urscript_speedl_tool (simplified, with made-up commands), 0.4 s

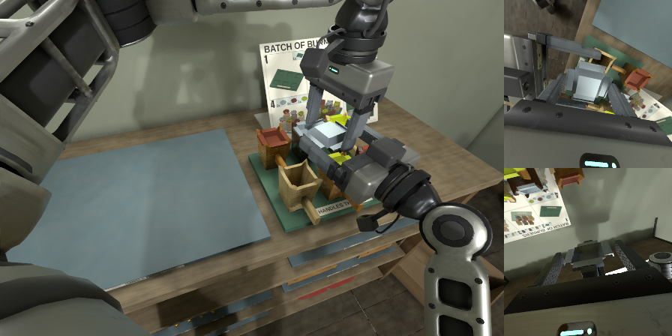R 135 242 323, -50 -1 86, -86 0 -50, 96. L 132 233 327, 0 100 0, -50 0 87, 77. Base. Head 26 45. Camera 1338, 0 71 71, 100 0 0

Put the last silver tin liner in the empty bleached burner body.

right: speedl(in_tool([0.000, 0.000, 0.001, 0.00, 0.00, 0.00]), a=5)
right: rq_move(86)
left: speedl(in_tool([0.000, 0.000, 0.000, 0.00, 0.00, 0.00]), a=5)
left: rq_move(86)
set_base([0.000, 0.000, 0.000])
set_head([0.00, 0.00])
